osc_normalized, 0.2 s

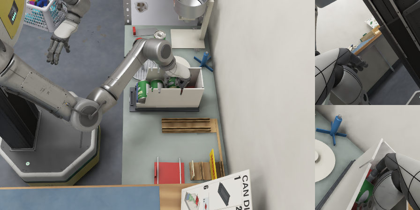R 660 -79 103, -13 -12 -98, 99 -1 -13, 32, tips 13 16 134, 17 79 135, 7 49 68, -11 47 60. L 174 89 89, -19 -41 -89, 36 82 -45, 104, tips 9 10 133, 25 -112 135, 7 -113 135, -11 -113 131. Base. Camera 508 -772 1188, 6 49 -87, 100 -3 5

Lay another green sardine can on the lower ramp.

[-0.001, 0.001, -0.066, 0.000, 0.000, 0.000, 0.67, 0.000, -0.015, 0.006, 0.001, 0.012, 0.008, 0.000, 0.000, 0.000, 0.000, 0.000, 0.000, 0.000, 0.000, 0.000, 0.000, 0.000, 0.000, -1.00, 0.000, 0.000, 0.000, 0.000, 0.000, 0.000, 0.000, 0.000, 0.000, 0.000, 0.000, 0.000, 0.000, 0.000, 0.000]
